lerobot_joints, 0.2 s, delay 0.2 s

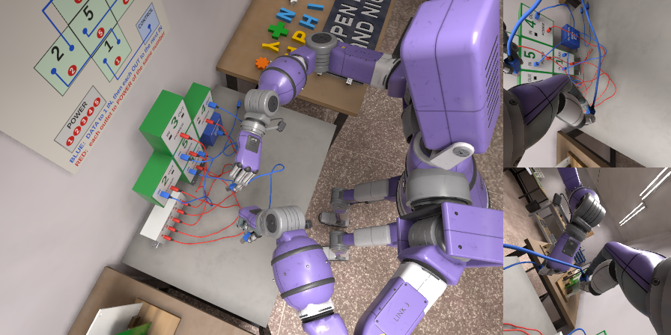R joints 95 34 -68 102 105 -32 -57, 516 93 340, 40 58 -71, -22 81 54, 1, tips 16 36 125, 16 59 126, 7 45 63, -10 43 56. L joints 121 58 -101 126 63 -69 4, 472 203 224, 21 50 -84, -52 78 34, 3, tips 16 -35 125, 16 -60 127, 6 -45 63, -10 -44 55. Torso joints 442. Base. Camera 440 326 1094, 5 -35 -93, -99 -13 -1
{"right_j1.pos": 95.2, "right_j2.pos": 33.9, "right_j3.pos": -67.5, "right_j4.pos": 102.3, "right_j5.pos": 105.0, "right_j6.pos": -31.7, "right_j7.pos": -56.6, "right_grip.pos": 1, "right_thumb_x.pos": 15.7, "right_thumb_y.pos": 36.0, "right_thumb_z.pos": 124.6, "right_index_x.pos": 15.7, "right_index_y.pos": 58.9, "right_index_z.pos": 125.9, "right_middle_x.pos": 6.8, "right_middle_y.pos": 44.7, "right_middle_z.pos": 62.7, "right_ring_x.pos": -9.9, "right_ring_y.pos": 42.8, "right_ring_z.pos": 55.7, "left_j1.pos": 121.3, "left_j2.pos": 58.5, "left_j3.pos": -101.3, "left_j4.pos": 125.5, "left_j5.pos": 63.0, "left_j6.pos": -69.3, "left_j7.pos": 3.7, "left_grip.pos": 3, "left_thumb_x.pos": 16.3, "left_thumb_y.pos": -35.0, "left_thumb_z.pos": 124.7, "left_index_x.pos": 15.9, "left_index_y.pos": -60.0, "left_index_z.pos": 126.7, "left_middle_x.pos": 6.4, "left_middle_y.pos": -45.1, "left_middle_z.pos": 62.7, "left_ring_x.pos": -9.9, "left_ring_y.pos": -43.7, "left_ring_z.pos": 55.4, "t1.pos": 442.0, "forward.pos": 0.0, "left.pos": 0.0, "turn_left.pos": 0.0}

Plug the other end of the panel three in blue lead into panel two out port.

{"right_j1.pos": 95.4, "right_j2.pos": 33.7, "right_j3.pos": -67.7, "right_j4.pos": 102.3, "right_j5.pos": 104.7, "right_j6.pos": -31.7, "right_j7.pos": -56.3, "right_grip.pos": 0, "right_thumb_x.pos": 17.1, "right_thumb_y.pos": 47.8, "right_thumb_z.pos": 120.7, "right_index_x.pos": 17.9, "right_index_y.pos": 47.1, "right_index_z.pos": 122.2, "right_middle_x.pos": 6.8, "right_middle_y.pos": 44.8, "right_middle_z.pos": 62.7, "right_ring_x.pos": -9.9, "right_ring_y.pos": 42.5, "right_ring_z.pos": 55.8, "left_j1.pos": 121.3, "left_j2.pos": 58.9, "left_j3.pos": -101.3, "left_j4.pos": 125.7, "left_j5.pos": 63.0, "left_j6.pos": -69.2, "left_j7.pos": 3.5, "left_grip.pos": 0, "left_thumb_x.pos": 16.7, "left_thumb_y.pos": -46.2, "left_thumb_z.pos": 121.4, "left_index_x.pos": 17.6, "left_index_y.pos": -47.7, "left_index_z.pos": 123.0, "left_middle_x.pos": 6.3, "left_middle_y.pos": -45.1, "left_middle_z.pos": 62.7, "left_ring_x.pos": -9.9, "left_ring_y.pos": -43.7, "left_ring_z.pos": 55.3, "t1.pos": 442.0, "forward.pos": -4.3, "left.pos": 15.8, "turn_left.pos": -1.7}
